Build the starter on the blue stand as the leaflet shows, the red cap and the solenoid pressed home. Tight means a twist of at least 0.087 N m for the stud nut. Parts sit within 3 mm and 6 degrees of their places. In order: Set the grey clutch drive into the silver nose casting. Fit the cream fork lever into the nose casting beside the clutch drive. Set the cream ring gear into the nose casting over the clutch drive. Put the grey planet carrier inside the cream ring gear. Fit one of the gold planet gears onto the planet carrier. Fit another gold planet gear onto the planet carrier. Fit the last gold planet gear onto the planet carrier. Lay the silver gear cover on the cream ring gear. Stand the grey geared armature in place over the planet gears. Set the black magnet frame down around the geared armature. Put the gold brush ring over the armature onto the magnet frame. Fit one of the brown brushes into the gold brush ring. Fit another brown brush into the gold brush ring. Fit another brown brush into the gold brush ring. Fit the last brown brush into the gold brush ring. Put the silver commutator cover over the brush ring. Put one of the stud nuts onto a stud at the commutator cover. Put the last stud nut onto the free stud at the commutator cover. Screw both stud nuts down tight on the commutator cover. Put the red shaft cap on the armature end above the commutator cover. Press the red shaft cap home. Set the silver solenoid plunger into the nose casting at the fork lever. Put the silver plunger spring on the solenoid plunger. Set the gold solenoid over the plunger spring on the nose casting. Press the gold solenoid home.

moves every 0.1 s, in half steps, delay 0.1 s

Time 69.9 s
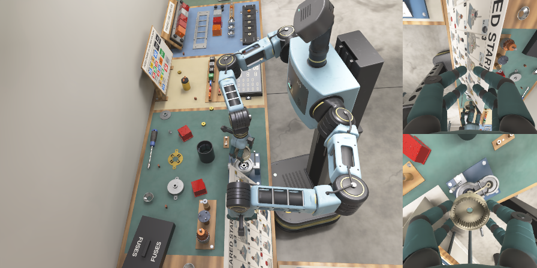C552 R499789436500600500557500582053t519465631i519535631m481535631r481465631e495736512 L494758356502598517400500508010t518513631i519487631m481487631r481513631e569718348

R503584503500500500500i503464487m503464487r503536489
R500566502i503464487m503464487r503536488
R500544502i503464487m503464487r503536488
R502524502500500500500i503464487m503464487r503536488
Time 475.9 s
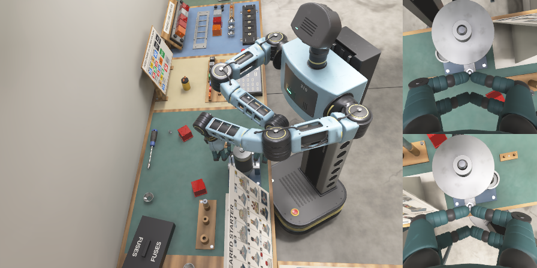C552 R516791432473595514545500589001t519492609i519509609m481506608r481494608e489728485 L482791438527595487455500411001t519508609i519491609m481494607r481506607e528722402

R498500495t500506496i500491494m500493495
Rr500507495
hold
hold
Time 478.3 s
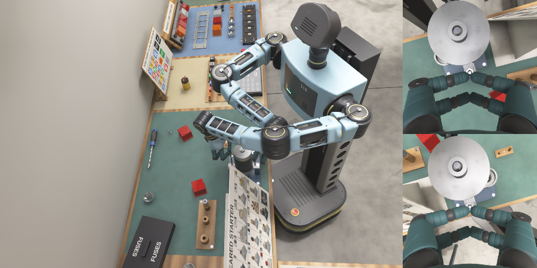C552 R516791432473595514546500589001t519492609i519509609m481506607r481495608e488727487 L482791438528595486456500410001t519508609i519491609m481494607r481506608e528722401

hold
L503500503500516500500t500495497i500509494m500506496r500494496
hold
L502500501
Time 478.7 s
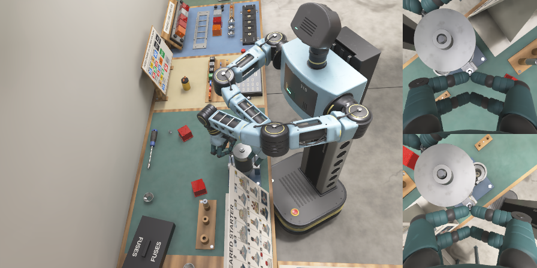C552 R515791431478595521569500573001t519492609i519509609m481506607r481495608e490730484 L483791439523595479432500427001t519508609i519492609m481494608r481506608e528721403

hold
R504500502500490500500t500504497i500494496m500496497r500504497 L503500499500492500500t500496497i500507495m500504497r500496497
R507500508500450500500t500502499i500498499m500499499r500501499 L497500492500452500500t500499499i500502498m500501499r500499499
R512500517500404500500t500499500i500501500m500501500r500499500 L494500484500404500500t500501500i500499500m500499500r500501500
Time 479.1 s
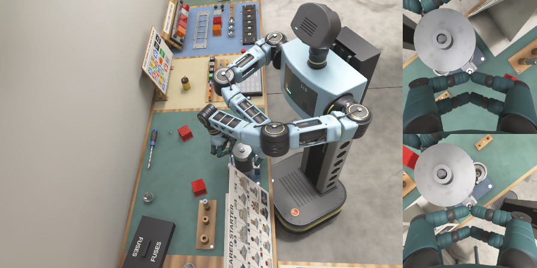C552 R515791431478595521567499574001t519492609i519509609m481506608r481494608e490730484 L483791439523595479433500425001t519508609i519492609m481494608r481506608e528721403

R511500525497366501500t500496500i500504500m500503500r500497500 L493500477500366500500t500503500i500497500m500497500r500503500
R509500528499356502500 L495500473500356500500t500503500
R505498522499390502500i500502500 L498498479500392500500i500497500
Rm500502500r500497500 L501498489501436498500i500499500m500498500r500502500
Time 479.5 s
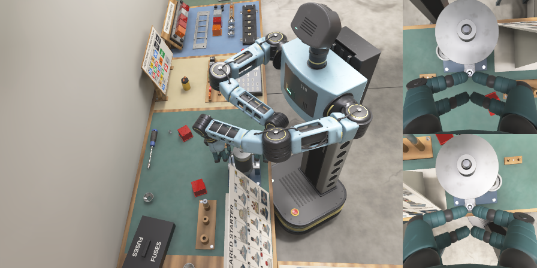C552 R516791434469595499499501600007t519488609i519512609m481509608r481492608e485725492 L482791436531595500501500400006t519511609i519489609m481492608r481509608e529723396

R504498506500474500500m500502501r500497501 Lm500498501r500502501
Rm500502501 Lm500498501r500502501
Lm500498501
hold
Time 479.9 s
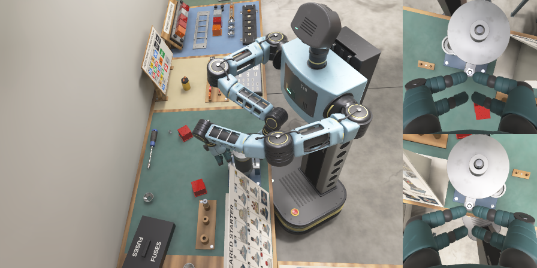C552 R517791435470595496487501599007t519488609i519512609m481510608r481489609e484724493 L482791435531595504513500401007t519511609i519489609m481490608r481510608e530723395

R500500504502474501500t500505500i500495500m500496500r500505500 L504500495499476502500t500495500i500505500m500504500r500496500
R496500514502428501500 L506498487497430501500
R499498513502436501500t500505500i500495500 L505498489497436501500i500505500m500505500r500495500
R502498501500502500500t500503500i500499500m500496500r500504500 L502498501500500500500t500499500i500501500r500498500
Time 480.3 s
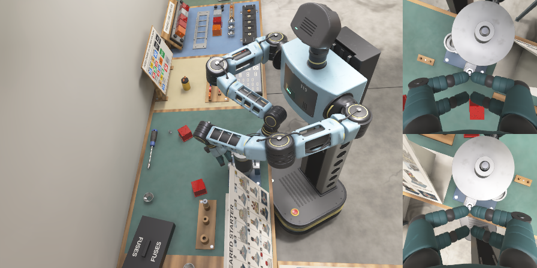C552 R516791436471595489464500593001t519492609i519508609m481508609r481493609e483723497 L482791434529595511536500407000t519508609i519491610m481493609r481507609e531723391

R504500486501580498500t500502498i500497497m500498498r500502498e520512456 L500500515500578500500t500498498i500503497m500502498r500498498
R505502476501630498500t500503497i500495496m500496497r500503497 L499500526500632500500i500504496m500502497r500498497
R499502473502652501500i500494495m500496496r500504496 L504500530500652500500t500496498i500506496m500504497r500496497
R495500473501658503500t500505497i500492495m500495496r500506496 L510500531500660500500t500496498i500507496
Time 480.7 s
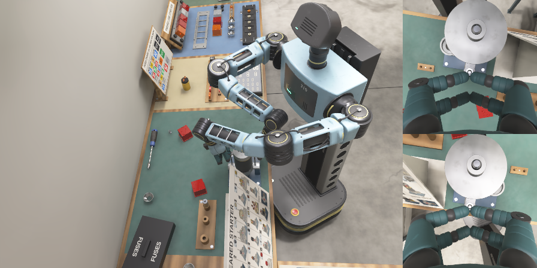C552 R517791434470595502504499600000t519492609i519508609m481506608r481494608e485724492 L482791436531595499496500400001t519508609i519491609m481494608r481507608e530723396

R492500479501632503500m500494496e526512457 L513500524500634500500t500496497m500504497r500495497
R495500487499586502500t500506496r500506496 L510500516500590500500t500495497i500508495m500505497e498484519
Ri500491494r500506496 Lt500495496i500509494m500505496r500495496e498492510
R501500498m500494496 Lt500494496m500506496r500494496
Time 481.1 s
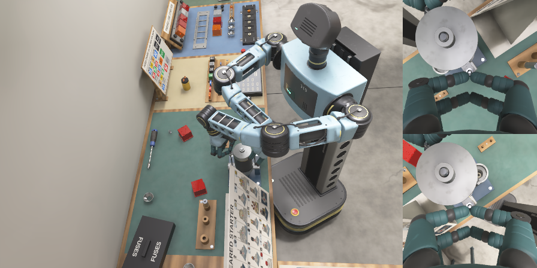C552 R515791431477595521566499575000t519492609i519508609m481506607r481495608e490727484 L483791439523595480435500424000t519508609i519491609m481494608r481506608e528722403

hold
hold
R507500508500452500500t500505497i500493496m500495497r500505497 L497500492499452502500t500496497i500507495m500504497r500496497
R510500516500404500500t500502499i500498499m500498499r500502499 L493500486500402500500t500499499i500503498m500501499r500499499
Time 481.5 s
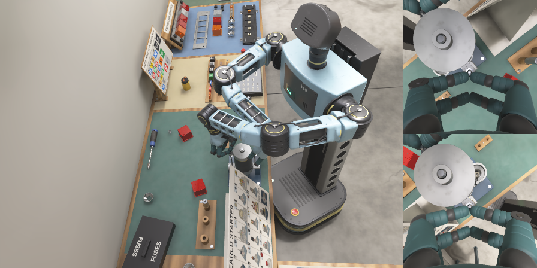C552 R515791431478595521568499573000t519492609i519508609m481506608r481495608e490727484 L483791439523595479432500427000t519508609i519491609m481494608r481506608e528721403

R511500525500362500500t500499500i500501500m500501500r500499500 L493500477500362500500t500501500i500499500m500499500r500501500
R509500528500354500500t500496500i500504500m500503500r500497500 L495500473500354500500t500504500i500496500m500497500r500503500
R505500522500390500500 L498500479500390500500m500497500r500503500
R505500513500436500500 Lm500497500r500503500
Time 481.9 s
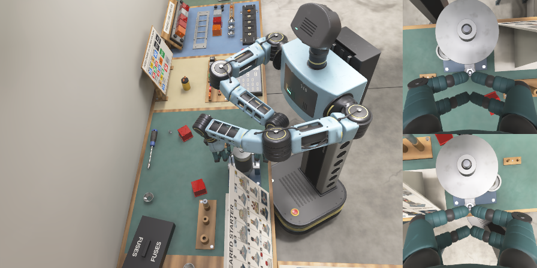C552 R516791434469595502506500600004t519490609i519510609m481508608r481493608e487724489 L482791436530595498494500400004t519510609i519490609m481492608r481508608e529723399

Rt500499500i500501500m500502500r500497500 Li500499500
Rm500502501 Lm500498501r500502501
Rm500502501 L503498499500498500500
Rr500498501 Li500501500
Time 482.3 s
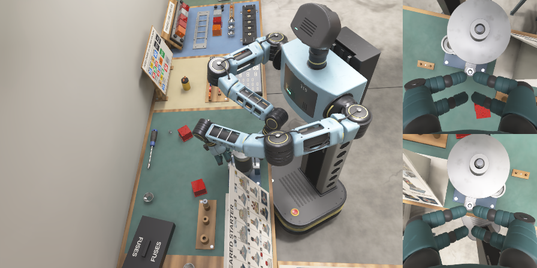C552 R517791435469595496488500599008t519488609i519512609m481510608r481490608e485722492 L482791435530595503512500401008t519512609i519488609m481490608r481510608e530723395

hold
R499498506500474500500t500505500i500495500m500495501r500504501 L504498495500474500500t500495500i500505500m500505501r500496501
R496498514500428500500m500495500 L508498488501428498500i500505500
R496498514500436500500t500505500i500495500m500495500r500505500 L507496490501434498500t500495500i500505500m500505500r500495500
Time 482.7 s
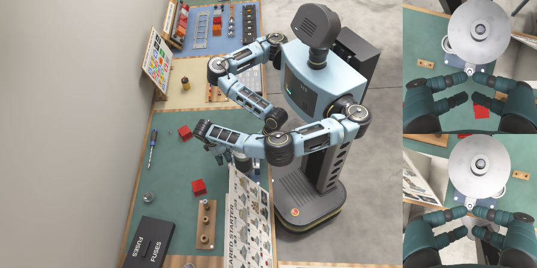C552 R517791435470595495482500598004t519490609i519510609m481509609r481490609e485722493 L482791435530595505518500402003t519510609i519490609m481491609r481509609e530723395

R502498501500500500500t500501500m500498500 L502498501501500498500t500499499i500501499m500501499r500499499
R504500486500578500500t500502498i500497497m500498498r500502498 L500498515500578500500t500498498i500504497m500502497r500497497
R504500478500630500500t500505495i500494494m500495495r500505495 L501500527500632500500t500496496i500507494m500505495r500495495
R499500473500652500500t500506495i500492493m500493494r500507494 L505500528500652500500i500509493m500507494r500493494
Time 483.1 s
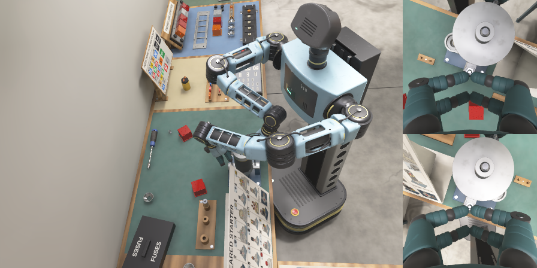C552 R516791435470595495484500599001t519491610i519509610m481506609r481493609e484722495 L482791435530595505517500401001t519508609i519491610m481493608r481507608e531723393

R495500473499658502500 L511500529500660500500t500495496
R493500477499634502500 L513498524500634500500m500506496r500494496
R495500487499588502500 L510498516500590500500
L507498508
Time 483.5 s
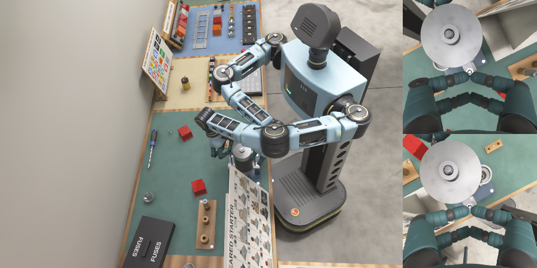C552 R515791431476595519560499580001t519491609i519509609m481505608r481494608e489726485 L483791439526595482441500419001t519508609i519491610m481495607r481506607e528722402

hold
hold
Lt500496498i500508494m500506496
R504500500500492500500t500504497i500493495m500496497r500504497 L502500496500492500500t500497498i500506495m500505497r500495497
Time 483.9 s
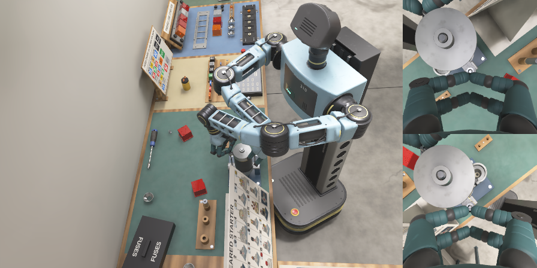C552 R515791431478595521569500573001t519491609i519509609m481505608r481494608e490728484 L483791439523595479432500427000t519506608i519492609m481495607r481506607e528721403

R507500508500450500500t500501499i500498499m500499499r500501499 L498500490500452500500t500499499i500502498m500502499r500498499
R513500515500404500500t500499500i500501500m500501500r500499500 L495500482500404500500t500501500i500499500m500499500r500501500
R511500523500366500500t500497500i500504500m500503500r500497500 L494500475500366500500t500504500i500496500m500497500r500503500
R510500527500356500500t500497500 L496500474500356500500
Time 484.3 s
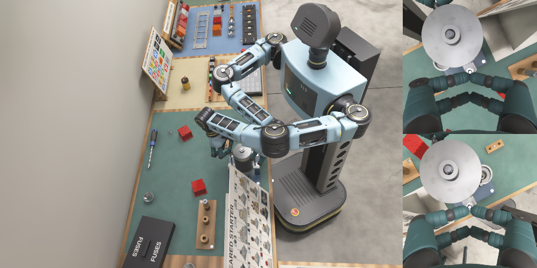C552 R516791432471595511535500594003t519490609i519510609m481507608r481492608e488725487 L482791437529595489465500406000t519507607i519491609m481493608r481507608e528723401

R505498522500390500500i500502500m500503500r500497500 L498498479498392499500
Rm500503501 L501498489498436499500t500501501i500499500m500497500r500502500
R504498506500474500500r500498501 L502498496t500501501m500497501r500502501
Rm500502501 L503498499500492500500r500502501
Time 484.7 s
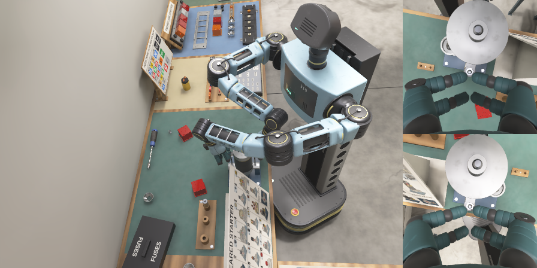C552 R517791434470595497489500599008t519488609i519512609m481510608r481490608e485723492 L482791435531595503511500401006t519510608i519488609m481491608r481509608e530723396

hold
hold
R498500510500452500500t500505500i500495500m500495500r500505500 L503500493502454501500t500496500i500505500m500505500r500496500
R497500516499420502500m500495500 L506502487502420501500
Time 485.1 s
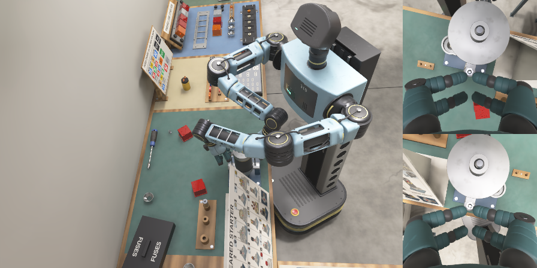C552 R517791434470595496487500599007t519488609i519512609m481511609r481489609e485723493 L482791435531595504513500401006t519511608i519489609m481489609r481511609e530723395

R498500510499460502500t500505500i500495500m500495500r500505500 L503500493502460501500t500496500i500505500r500495500
R504500495500538500500t500501500i500499500m500498500r500502500 L501500507500538500500t500500501i500500499r500498500
R504500482500610500500t500503497i500497497m500498498r500502498 L501500522500610500500t500499499i500504497m500502498r500498498
R503500475500644500500t500504496i500494495m500495496r500505496 L504500530499646502500t500497497i500507494m500505496r500496496
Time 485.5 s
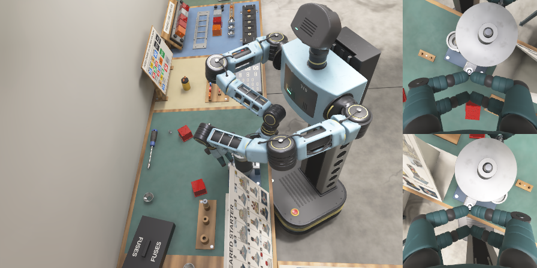C552 R516791435470595492474500597001t519491610i519509610m481507609r481493609e483722496 L482791434530595508525501403001t519508609i519490610m481493609r481507609e531723391

R497500472500658500500t500506495i500492493m500493494r500507494 L508500530499658502500t500495496i500509493m500506494r500494494
R494500475500652500500 L512500527499652502500m500506495r500494495e490482546
R495500482500612500500i500492494 L511500520500612500500i500509494r500494496
L508500512500564500500
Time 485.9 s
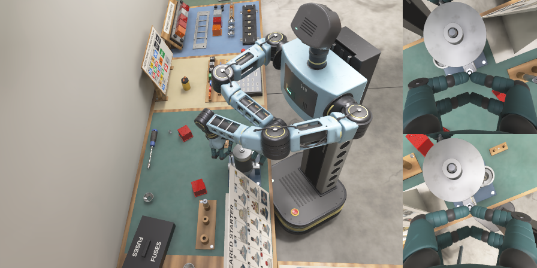C552 R516791431474595517554500584000t519492609i519509609m481506608r481494608e489727486 L482791438526595484447500416000t519508609i519491609m481495607r481506607e528723401

R502500496499524502500 Lt500496497i500507495m500504497r500496497
R503500499 Lt500495497i500508495m500505497r500495497
Lt500495496
hold
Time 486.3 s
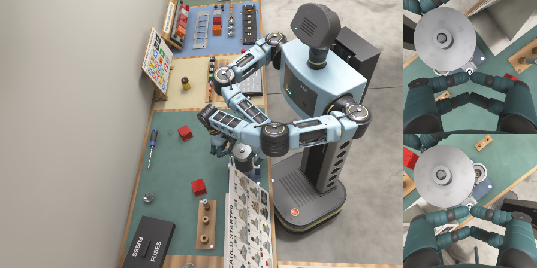C552 R515791431477595521568500573000t519492609i519508609m481506608r481494608e490728484 L483791439523595479432500427001t519508609i519491609m481494607r481506607e528721403

R506500505500474500500t500503498i500496497m500497498r500503498 L500500496500474500500t500497498i500504497m500503498r500497498
R510500511500426500500t500500499i500500501m500499500r500500501 L495500487500428500500t500499500i500499500m500500499r500500499
R512500521500382500500t500498500i500502500m500502500r500498500 L494498480500384500500t500502500i500498500m500498500r500502500
R510500527500354500500t500497500i500504500m500503500r500497500 L495498473501356498500t500503500i500497500m500497500r500503500
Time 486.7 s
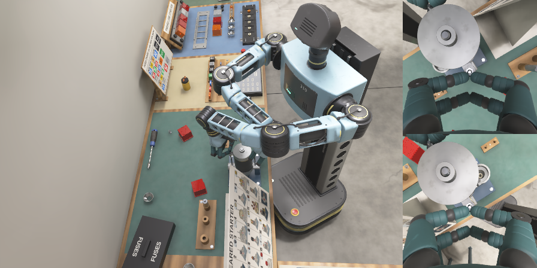C552 R516791432474595516553500585001t519492608i519509609m481506608r481494609e489728485 L482791438526595484447500415001t519508609i519491609m481494608r481507608e528722402

R508500526500370500500i500503500r500498499 L497498477501370498500
R505500518500414500500m500503500r500497500 L498498486501414498500i500499500m500497500r500502500
L501498494m500497501r500502501
Lr500502501
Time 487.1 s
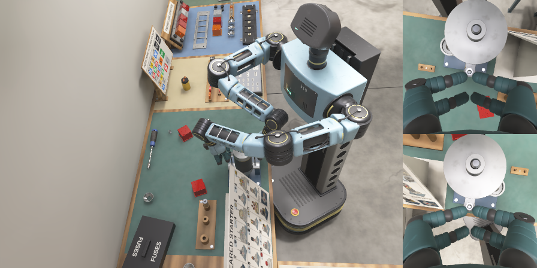C552 R517791434469595497491500600006t519489609i519512609m481509608r481491608e485724492 L482791435531595503509501400006t519511609i519489609m481491608r481509608e530723396

R502498501500496500500m500502500r500498500 L503500499500496500500
hold
Rr500499500
R501500503500492500500t500505500i500495500m500496500r500504500 L503498499500492500500t500495500i500505500m500504500r500496500
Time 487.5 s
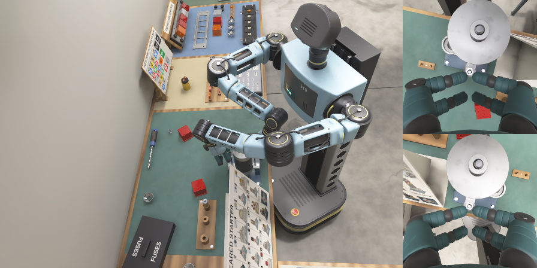C552 R517791435469595496488500599007t519489609i519512609m481511608r481489608e485723493 L482791435531595505512501401006t519511609i519489609m481489608r481511608e530723395

R499500511500452500500 L505498494498452499500
R498500514502420501500i500495500 L508498488498420499500t500495500i500505500m500504500r500496500
R500498509502464501500t500499500i500499500m500496501r500504501 L504500495498462499500t500500499i500500499m500504501r500496501
R503500495500540500500t500501499i500498499m500499500r500501500 L500500509498540499500t500498498i500502498m500501499r500499499
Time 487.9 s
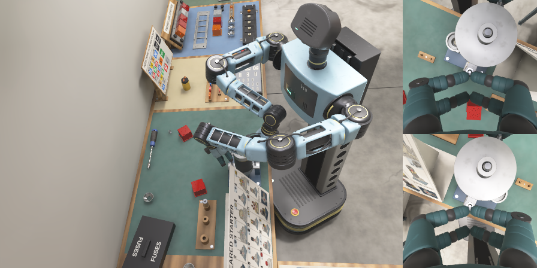C552 R516791436471595489463500593001t519492609i519509610m481508608r481492609e483722496 L482791434529595511536500407001t519508610i519491610m481492609r481507609e531723392

R505500480500610500500t500503497i500495496m500497497r500503497e528518440 L499500522500610500500t500496497i500506496m500503497r500497497
R503500475500644500500t500505496i500493494m500494494r500506494e537520429 L503500528500644500500t500494496i500508494m500506494r500494494
R497500472500656500500t500506496i500492494e536526435 L508500530500656500500
R492500474499652502500 L515500529500652500500i500509494
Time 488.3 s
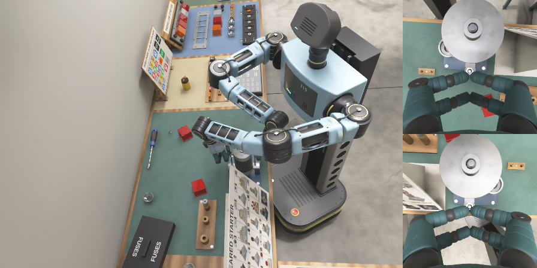C552 R516791433470595505515499599001t519491609i519509609m481506607r481494607e486724490 L481791436531595496486500401000t519508609i519491609m481494607r481506607e529723397

R493498481499612502500 L516498518500614500500i500508495
Rm500495497
L510498502500528500500
hold
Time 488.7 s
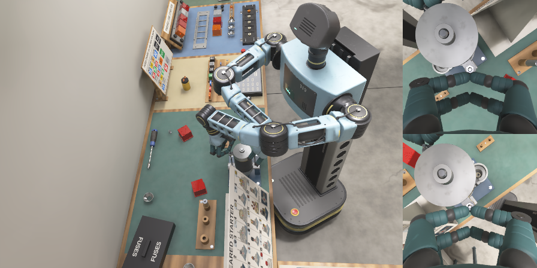C552 R515791431477595521567500574001t519492609i519509609m481506607r481494607e490727484 L482791440524595479434500425000t519507608i519493608m481494607r481506607e528722403

L508498497499504502500
hold
hold
Li500505496
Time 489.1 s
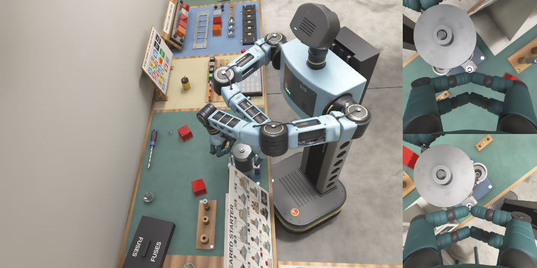C552 R515791431477595521568500573001t519492609i519509609m481506607r481494607e490728484 L482791440523595478432500427000t519506608i519495607m481494607r481506607e528721404

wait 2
R504500502500494500500 L507498494500492500500
R507500508500452500500t500503498i500496497m500498498r500502498 L503498488500452500500t500497498i500504497m500504497r500496497
R512500517500406500500t500499500i500501500m500501500r500499500 L500498480500404500500t500500499i500500499m500500499r500500499
R511498523500366500500t500497500i500503500m500503500r500498500 L495500473500366500500t500504501i500495501m500496501r500504501
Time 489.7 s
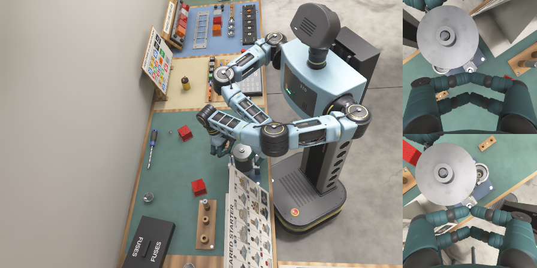C552 R516791431475595518559500581000t519492609i519509609m481506607r481494607e490727484 L482791439525595481441500419000t519506608i519494607m481494607r481506607e528722403

R510498527500356500500t500497500r500497500 L497500472500356500500t500505501i500494502m500494502r500506502
R508498521502392501500m500503500 L498500479500390500500i500495502m500496502
R505498513502438501500m500503501r500497501 L500500487500436500500r500503501
hold
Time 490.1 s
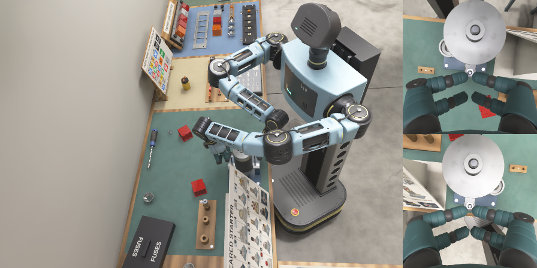C552 R517791434469595498494500600006t519489609i519511609m481509607r481491607e486723491 L482791435531595501506499400006t519511609i519489609m481489609r481511609e529723397

R501500503500492500500m500502501 L503498499
Rm500501501r500499501
Rr500499501
hold
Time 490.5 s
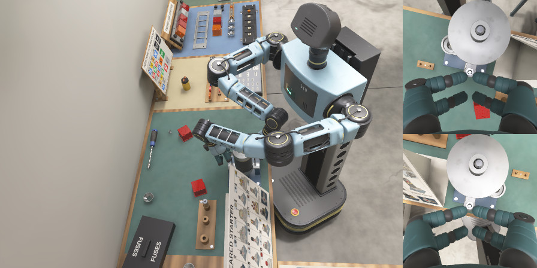C552 R517791435469595496487500599006t519489609i519511609m481511609r481489608e485723492 L482791435531595503512500401007t519511609i519489609m481489609r481511609e530724395

R500500504500474500500t500505500i500495500m500496501r500504501
R498500514500428500500
R498500514500436500500t500505500i500495500m500495500r500505500
R501498503500502500500t500501500i500499500
R504500486500580500500t500502498i500497497m500498498r500502498
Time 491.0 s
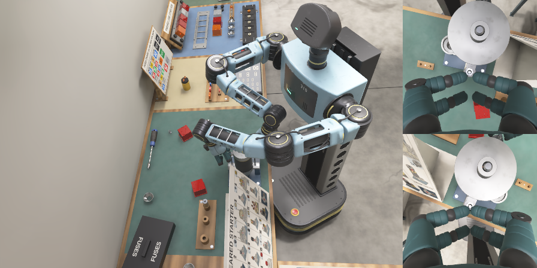C552 R516791436471595489464500593000t519492610i519509610m481508609r481493609e483721497 L482791435531595503512500401007t519511609i519489609m481489609r481511609e530723395

R503500475501632498500t500505496i500495495m500495496r500505496
R498500471500654500500t500506495i500492494m500494494r500506494
R493500472500658500500i500492494
R492500479499634502500
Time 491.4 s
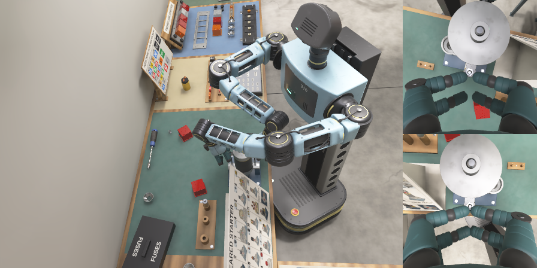C552 R517791433470595505515499599001t519492609i519509609m481506608r481494608e487725489 L482791435531595503512500401007t519511609i519489609m481489609r481511609e530724395

R494500489499588502500
hold
hold
hold
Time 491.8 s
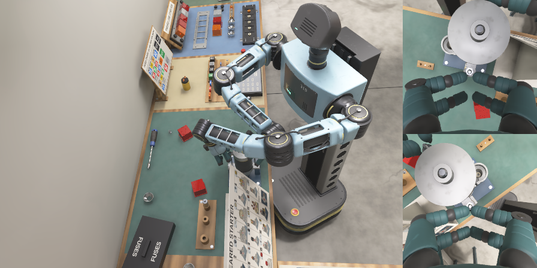C552 R515791431477595521567500574001t519492609i519509609m481506607r481494607e490728484 L482791435531595503512500401007t519511609i519489609m481489609r481511609e530724395

hold
R507500510500452500500t500504497i500494496m500496498r500504498
R511500518500402500500t500501499i500498499m500499499r500501499
R512500526500362500500t500499500i500501500m500501500r500499500
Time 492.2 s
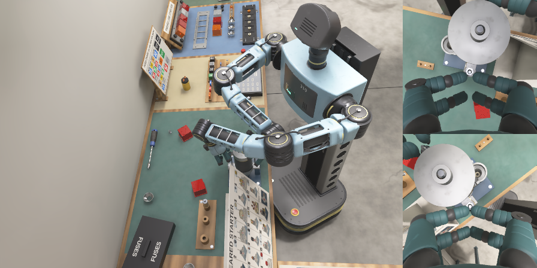C552 R515791431477595521566500576001t519492609i519509609m481506607r481494607e490728484 L482791435531595503512500401007t519511609i519489609m481489609r481511609e530723395

R509500528500354500500t500496500i500504500m500503499r500497499
R505498522500390500500
R502498514i500502500m500503500r500497500
Rm500502501r500497501
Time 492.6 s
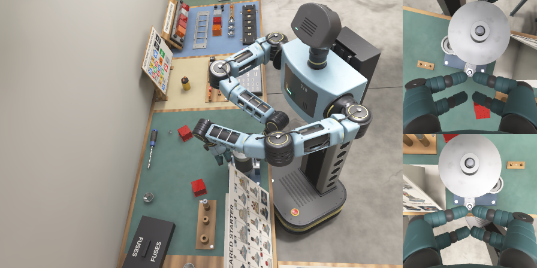C552 R517791434469595498494500600007t519489609i519512609m481509607r481492607e485723492 L482791435531595503512500401007t519511609i519489609m481489609r481511609e530724395

Rm500502502
Rr500498502
hold
R500500504500474500500t500505500i500495500m500496501r500504501 L503500497500480500500t500495500i500505500m500505500r500495500
